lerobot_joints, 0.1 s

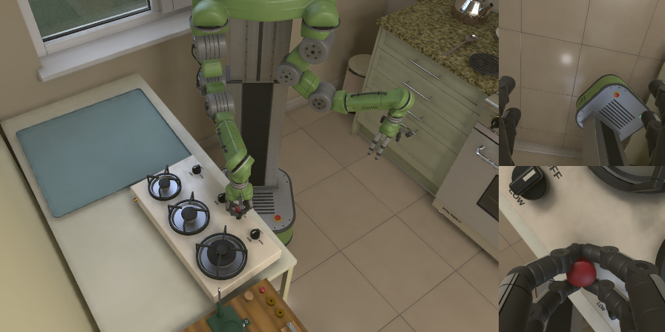R joints -11 4 83 15 135 126 -128, 560 -101 917, 0 0 -100, 7 -100 0, 0, tips 19 -6 146, 18 7 146, -18 6 146, -18 -7 146. L joints 65 -32 78 68 63 -151 129, 228 516 893, -1 0 -100, 66 -75 0, 126, tips 18 74 147, 18 -74 147, -18 -74 147, -18 74 147. Torso joints 701. Base. Camera 1507 -146 2235, -66 5 -75, 4 100 3
{"right_j1.pos": -11.3, "right_j2.pos": 3.9, "right_j3.pos": 82.8, "right_j4.pos": 14.6, "right_j5.pos": 135.3, "right_j6.pos": 126.4, "right_j7.pos": -127.6, "right_grip.pos": 0, "right_thumb_x.pos": 19.0, "right_thumb_y.pos": -5.8, "right_thumb_z.pos": 146.1, "right_index_x.pos": 18.4, "right_index_y.pos": 7.0, "right_index_z.pos": 146.0, "right_middle_x.pos": -18.4, "right_middle_y.pos": 6.2, "right_middle_z.pos": 146.0, "right_ring_x.pos": -18.4, "right_ring_y.pos": -7.4, "right_ring_z.pos": 145.7, "left_j1.pos": 65.1, "left_j2.pos": -32.0, "left_j3.pos": 78.0, "left_j4.pos": 68.1, "left_j5.pos": 62.6, "left_j6.pos": -151.3, "left_j7.pos": 129.3, "left_grip.pos": 100, "left_thumb_x.pos": 18.4, "left_thumb_y.pos": 74.0, "left_thumb_z.pos": 146.6, "left_index_x.pos": 18.4, "left_index_y.pos": -74.1, "left_index_z.pos": 146.5, "left_middle_x.pos": -18.4, "left_middle_y.pos": -74.1, "left_middle_z.pos": 146.5, "left_ring_x.pos": -18.4, "left_ring_y.pos": 74.1, "left_ring_z.pos": 146.5, "t1.pos": 701.0, "forward.pos": 0.0, "left.pos": 0.0, "turn_left.pos": 0.0}

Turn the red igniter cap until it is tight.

{"right_j1.pos": -11.4, "right_j2.pos": 4.0, "right_j3.pos": 80.0, "right_j4.pos": 18.7, "right_j5.pos": 133.6, "right_j6.pos": 129.0, "right_j7.pos": -108.2, "right_grip.pos": 0, "right_thumb_x.pos": 18.4, "right_thumb_y.pos": 6.5, "right_thumb_z.pos": 140.0, "right_index_x.pos": 18.4, "right_index_y.pos": -12.0, "right_index_z.pos": 136.0, "right_middle_x.pos": -18.4, "right_middle_y.pos": -12.0, "right_middle_z.pos": 136.3, "right_ring_x.pos": -18.4, "right_ring_y.pos": 9.7, "right_ring_z.pos": 137.0, "left_j1.pos": 65.2, "left_j2.pos": -32.0, "left_j3.pos": 77.9, "left_j4.pos": 68.1, "left_j5.pos": 62.6, "left_j6.pos": -151.2, "left_j7.pos": 129.3, "left_grip.pos": 100, "left_thumb_x.pos": 18.4, "left_thumb_y.pos": 74.0, "left_thumb_z.pos": 146.6, "left_index_x.pos": 18.4, "left_index_y.pos": -74.1, "left_index_z.pos": 146.5, "left_middle_x.pos": -18.4, "left_middle_y.pos": -74.1, "left_middle_z.pos": 146.5, "left_ring_x.pos": -18.4, "left_ring_y.pos": 74.1, "left_ring_z.pos": 146.5, "t1.pos": 701.1, "forward.pos": -0.1, "left.pos": 0.0, "turn_left.pos": 0.0}
